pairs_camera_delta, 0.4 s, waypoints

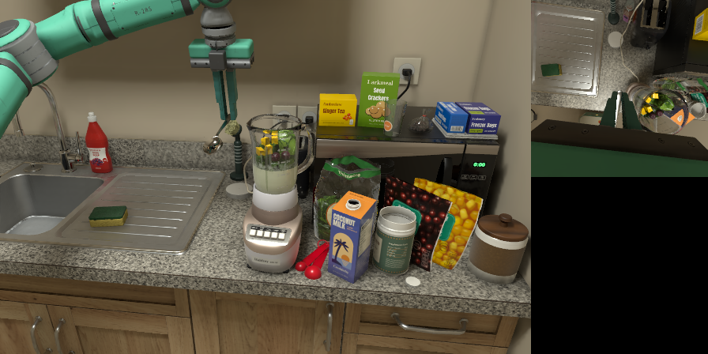R -85 -148 929, 5 80 60, 99 6 -15, 12. Camera 618, -1 -90 -43

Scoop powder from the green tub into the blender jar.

position x=+79 y=-44 z=-39 rotation rx=+8.6 ry=-1.7 rz=-2.1 grip=-12
